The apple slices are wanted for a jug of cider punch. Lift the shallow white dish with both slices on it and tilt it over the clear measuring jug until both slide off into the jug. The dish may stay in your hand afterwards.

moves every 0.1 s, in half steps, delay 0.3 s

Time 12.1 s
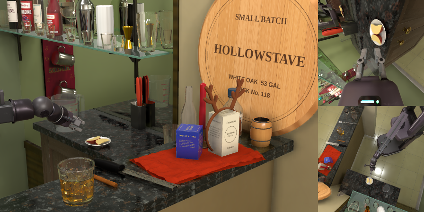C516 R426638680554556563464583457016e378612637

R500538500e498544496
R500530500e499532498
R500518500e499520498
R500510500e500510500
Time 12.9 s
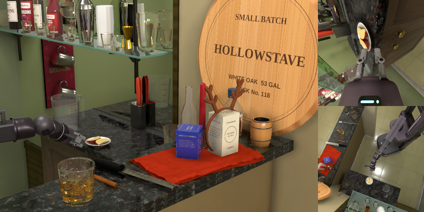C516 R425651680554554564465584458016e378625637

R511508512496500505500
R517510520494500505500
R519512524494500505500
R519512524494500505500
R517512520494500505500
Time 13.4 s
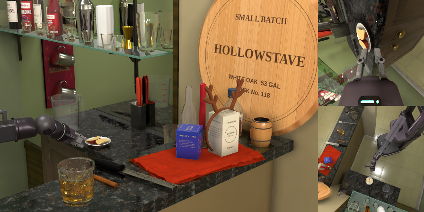C516 R427652682553557563463582457016e381625640

R514510515496500505500
R511506512496500502500
R506504508498500501500
R505502504
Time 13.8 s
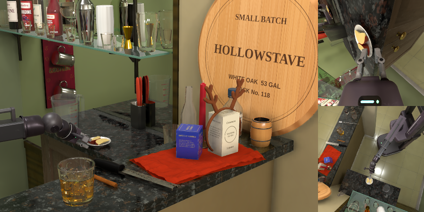C516 R431655687551562560460579453016e386625645

hold
R501500502500500500484
R500500500
hold
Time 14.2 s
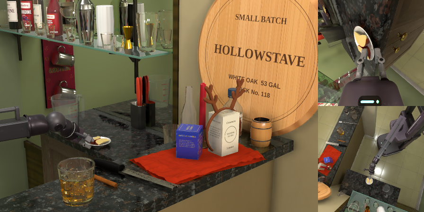C516 R432655688550563559459578452016e387625647

hold
hold
hold
hold
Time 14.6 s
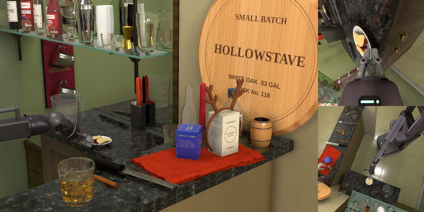C516 R432656688550563559459578452004e387625647

hold
R500496500
R500488500e498490501
R500478500e498478501
R500466500e498468501
R500456500e497460499
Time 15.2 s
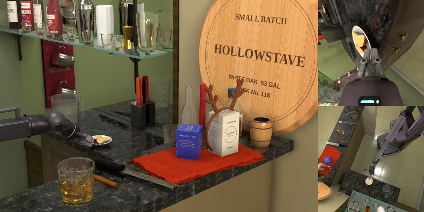C516 R432655688550563559459578452004e387624647

R500446500e496456497
R499440498e495454496
R499444498e496456497
R500446500e497456499
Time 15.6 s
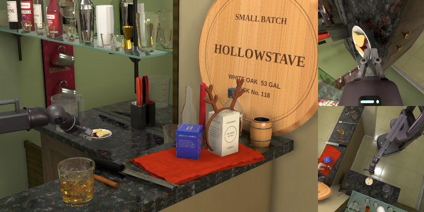C516 R432646688551562560460578452004e387616647

R500448500e500456500
R500446500e497456499
R500446500e499456498
R500448500e500456500
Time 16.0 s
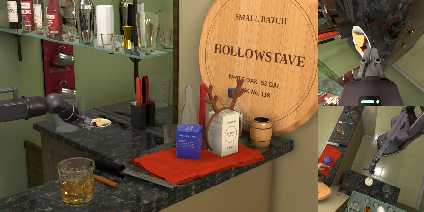C516 R432636688551562560460579453004e386606646

R500446500e499456498
R500448500e500456500
R500448500e500456500
R500448500e500456500
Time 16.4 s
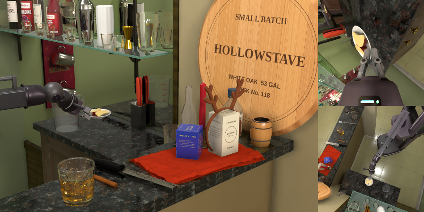C516 R432626688551562560460579453004e386596646

R500446500e499456498
R500446500e499456498
R500448500e499456498
R500454500e501456502
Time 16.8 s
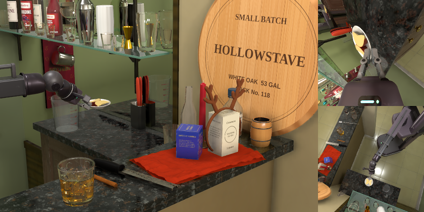C516 R432616688551562560460579453004e387586647

R500462500e502458504
R500476500e501474502
hold
hold
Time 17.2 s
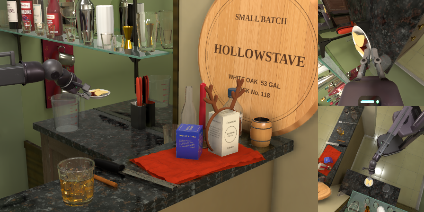C516 R432606688550563559460578452004e387576647

hold
hold
R494498505500498500500
R486500516499496498500
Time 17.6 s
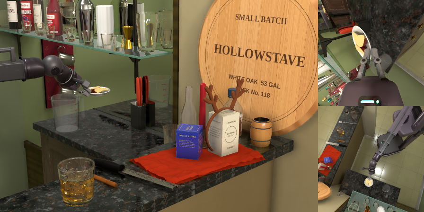C516 R432606688550563559459578452004e387575647

R473500534497492499500
R459500552496486497500
R450500564496482497500
R443502572496480497500
R441502573496480497500
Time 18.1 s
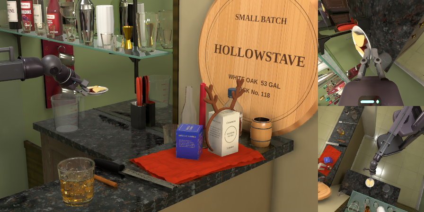C516 R428606694548563561462577449004e383575652

R440502571496480497500
R447502563496480497500
R453502553496484497500
R467502537497488499500
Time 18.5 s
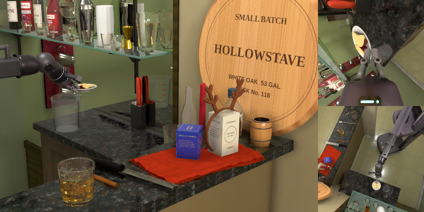C516 R416606709540564565472576442004e376575664

R479500524499492498500
hold
hold
hold
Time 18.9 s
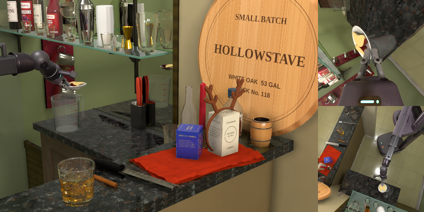C516 R407607719534566567479575437004e372575671

R500500500
R500500500500500500500
R501504502495498498500
R502508504489496492500
R503510505481492485500
R505512506477490481500
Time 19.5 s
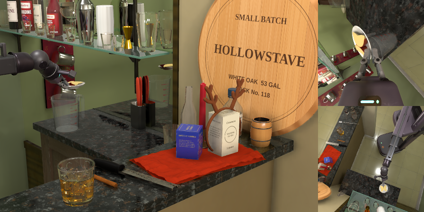C516 R407607720534566567480575436004e372575671

R506510508475488477500
R506508508474486475500
R506506508476484474500
R505502511477484476500
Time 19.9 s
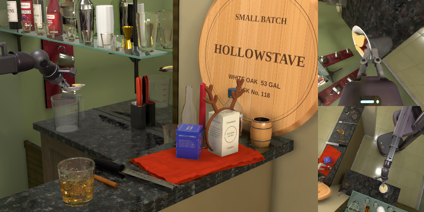C516 R407609721538571559493566425004e371575676

R505500513478484475500
R503496514478484475500
R500494513479484472500
R497492513481484472500
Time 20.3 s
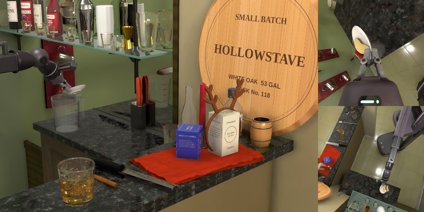C516 R409611723545573551513551415004e369575682

R495490512481486472500
R495486512480488470500
R491484514480490470500
R488484513478490471500
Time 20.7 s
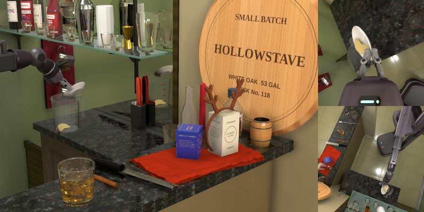C516 R409609726554571546532533411004e365575687

R488484511476492472500
R486484512475492473500
R486486512474492475500
R485486514472494476500
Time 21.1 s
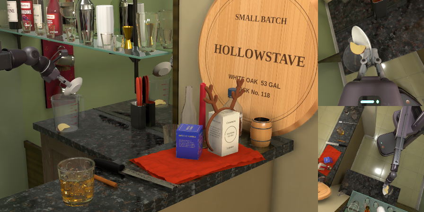C516 R407606729566564539544509411004e358575692

R485486514472494476500
R483486515471494479500
R484486513469496480500
R485486514469496480500
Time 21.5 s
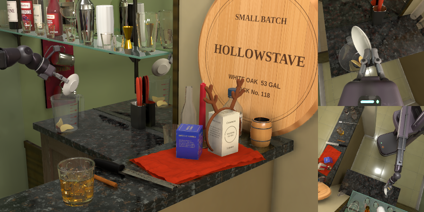C516 R404603732575558531548483414003e352575698

R488488513477496485500
R493492508484498490500
R497496504491500496500
hold
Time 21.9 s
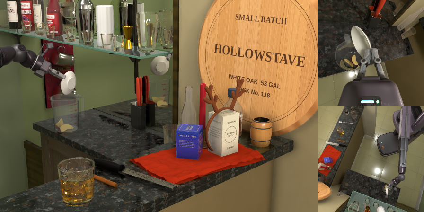C516 R400600735583552521547458422003e346575705

hold
R498502492509504504500
R495508487521510510500
R492514475537522519500
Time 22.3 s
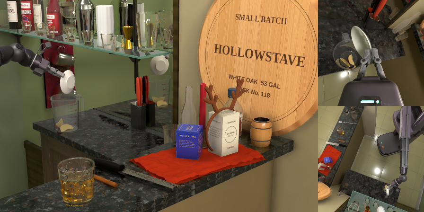C516 R400600736584551518546452425003e346575706

R489522465550530528500
R486524460559534533500
R486520460560536534500
R486518460560536534500
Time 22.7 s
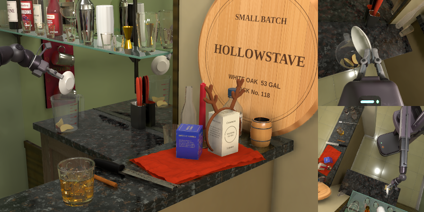C516 R398602732581556520540473413003e346575700

R487514462560536534500
R487510462559536533500
R489506461559536533500
R487502462559536533500
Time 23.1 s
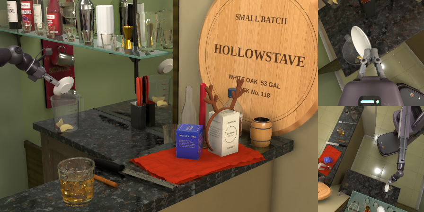C516 R395606723571565527516522404003e346575689

R486498460559536533500
R486494460559536533500
R490490463557534532500
R493490472544526525500
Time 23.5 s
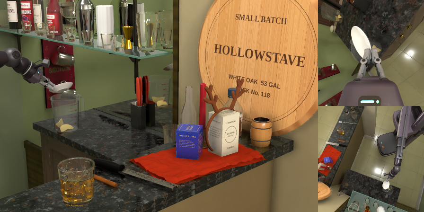C516 R393607715564567538482561423003e346575676

R495492482528516515500
hold
R499498498503502501500
hold
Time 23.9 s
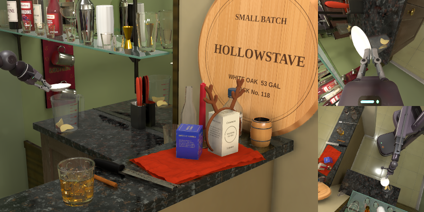C516 R390606708560564549454577456004e345575666

hold
hold
hold
hold
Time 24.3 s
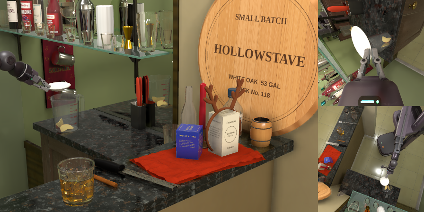C516 R390605708560563549452578460004e344575665

hold
hold
hold
hold
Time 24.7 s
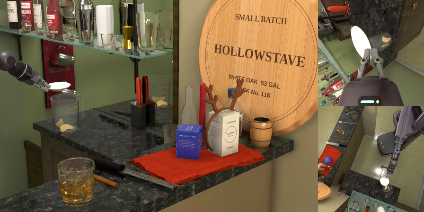C516 R390605708560563549452578460004e344575665

hold
hold
hold
hold
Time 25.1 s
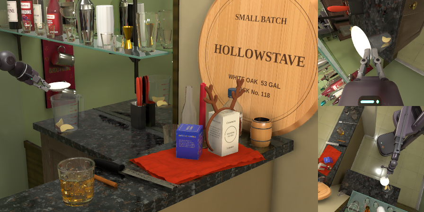C516 R390605708560563549452578459003e344575665

done
